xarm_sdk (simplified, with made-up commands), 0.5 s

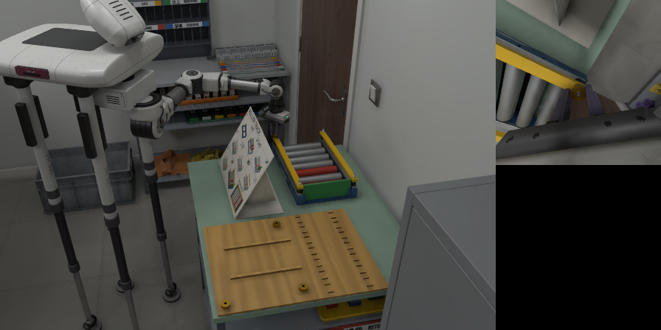R 605 461 107, 0 0 -100, -95 32 0, 27. Base. Camera 1137 -1371 1169, -29 79 -54, 94 33 -2
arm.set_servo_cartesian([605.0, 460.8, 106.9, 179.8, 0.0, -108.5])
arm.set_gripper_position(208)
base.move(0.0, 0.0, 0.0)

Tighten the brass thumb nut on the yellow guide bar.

arm.set_servo_cartesian([604.9, 459.7, 106.8, 179.8, 0.0, -153.6])
arm.set_gripper_position(130)
base.move(-0.1, 0.1, 0.0)
